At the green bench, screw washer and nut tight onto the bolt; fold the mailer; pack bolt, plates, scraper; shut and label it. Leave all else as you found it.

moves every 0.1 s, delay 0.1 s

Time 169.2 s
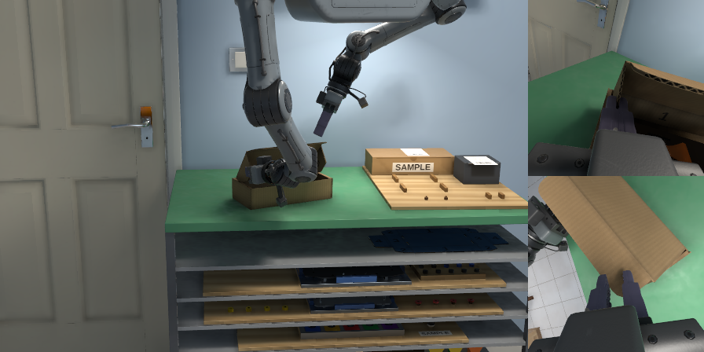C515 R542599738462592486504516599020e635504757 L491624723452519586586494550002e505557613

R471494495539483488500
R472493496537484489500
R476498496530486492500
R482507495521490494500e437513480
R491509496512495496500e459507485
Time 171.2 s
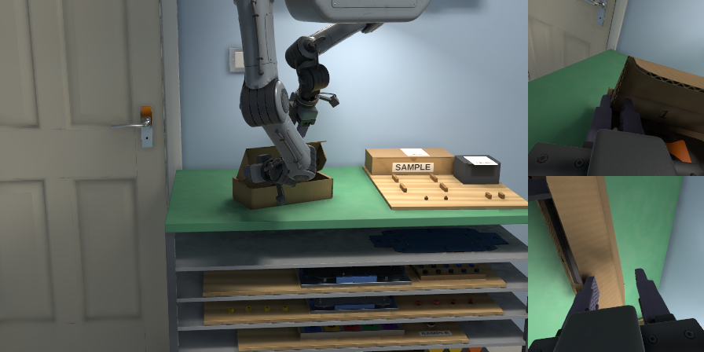C515 R524599735477584550465445576050e582511755 L491623722453521586587494549016e503556611

R502512495 L474488483474516501500
R500510497 L470487497471522503500
R501510496 L480489507473526504500
R502510496 L490492517477530505500
R502510496 L498496526480533506500
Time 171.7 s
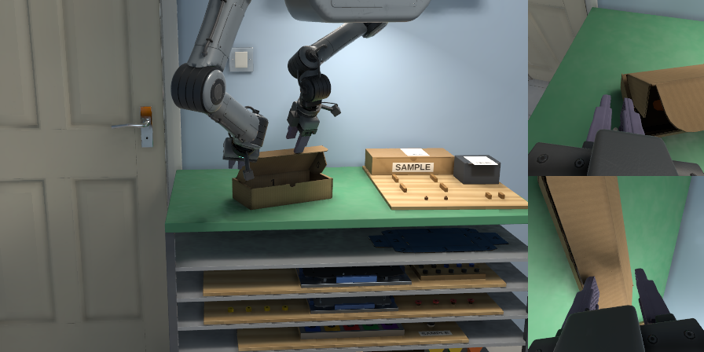C515 R525606732477584550465445576050e582514753 L481617715480558579598513515016e468546596

R502510497 L500497529481532506500
R502510498499501500500 L501498528482530505500
R501510498 L502498527483530505500
R501510498500500499500 L503499528483531505500
R501511498 L506500529483529505500
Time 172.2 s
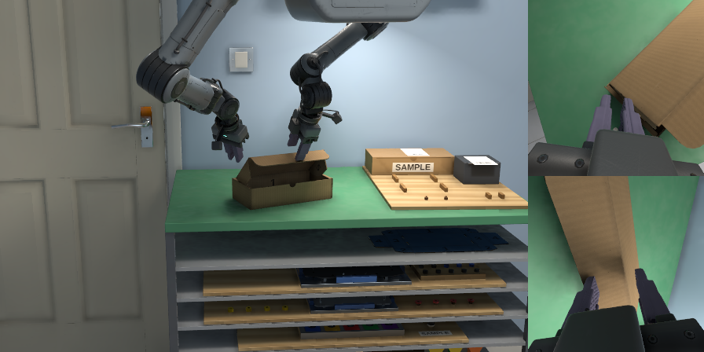C515 R526611730477584549465446577050e581516752 L482615731515584553583519447016e446542618

R501511498499500500500 L511502530485525503500
R502510499 L519506530488521501500
R501506499 L527510530492515500500
L533512530495510499500
L535514530495508499500
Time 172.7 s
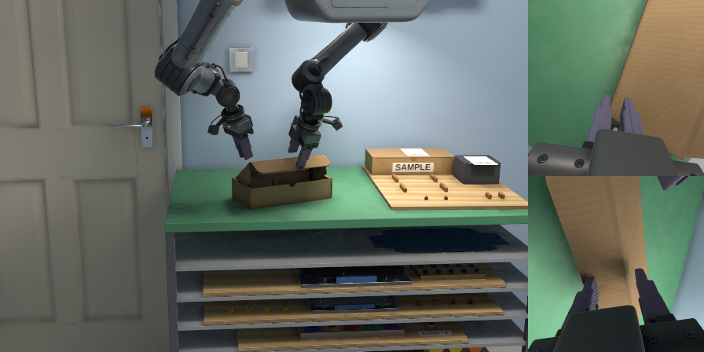C515 R527616729478585548465447577050e580516751 L492618747526593525554507416016e451543655

L535515532496508499500
L536515532497508499500
L531513527497506499500
L517507515498503500500
hold
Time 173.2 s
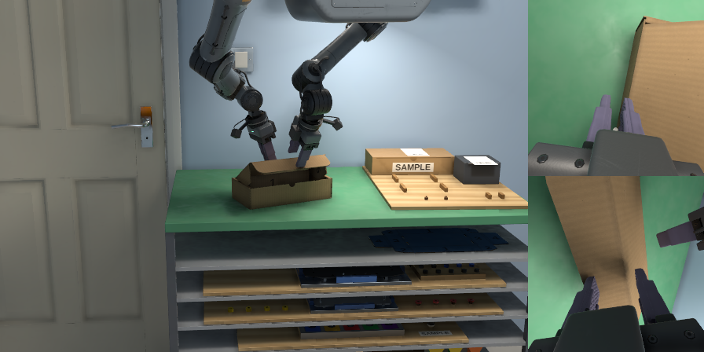C515 R527616729478585548465447577050e580516751 L510626762531594515542500409016e469539681

L498501498500500500500
hold
hold
L500511500500500500484
L501522499
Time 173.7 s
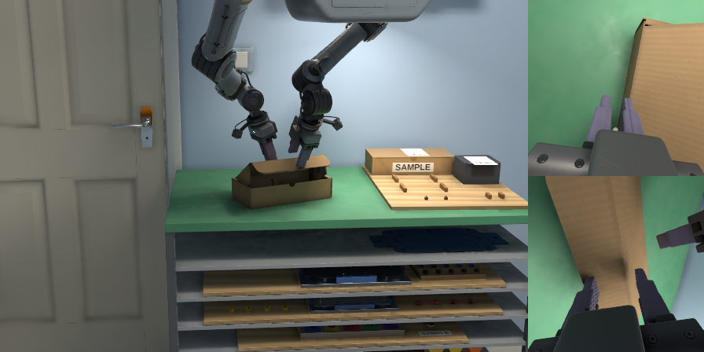C515 R527616729478585548465447577050e581516751 L510626763531594515542500409016e470538683

L502525498
R500501501 L501522497
R500504502499500499500 L502515496
R499508503497500498500e496494502 L502508495
R497511506e494494502 L502503496
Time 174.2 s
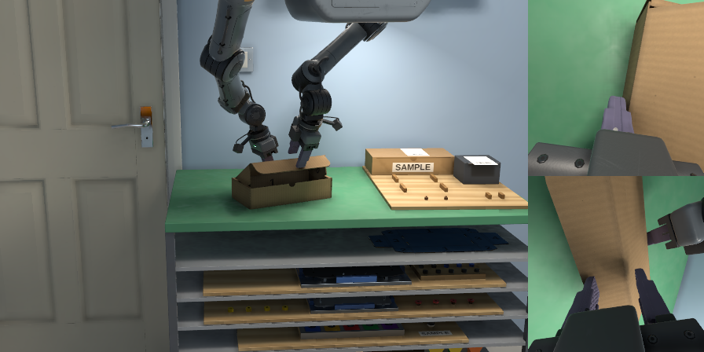C515 R527617729479586547464449578050e580516751 L511638761531594514542500409000e476538685

R496512509e495496501
R495511512
R494510514
R493507515 L501500498
R494504514e503500501
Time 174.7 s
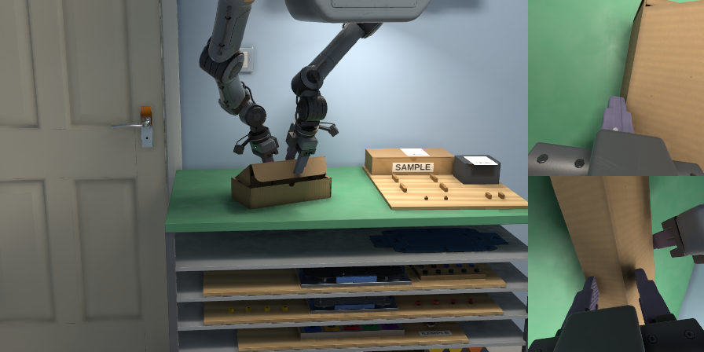C515 R525623734479587545463451579051e578514752 L511638760530594515542501409000e475539684

R495503512500500500500e506502501
R496505509499501500500e505502501
R497508507497501499500e503503500
R499512504496500498500e501502499
R500513502495500497500
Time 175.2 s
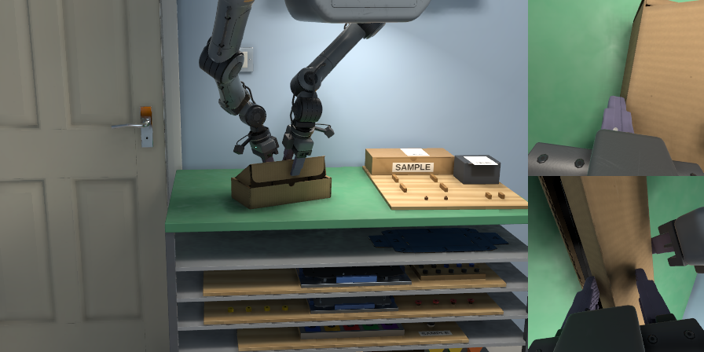C515 R523626737481589541463455581051e580514753 L511638760530594515542501409000e475539684

R502513499492500496500
R504512493486501494500
R506510489481501491500 L501500499
R506512489480500490500 L499496503
R505514490480500491500e495503497 L496488507
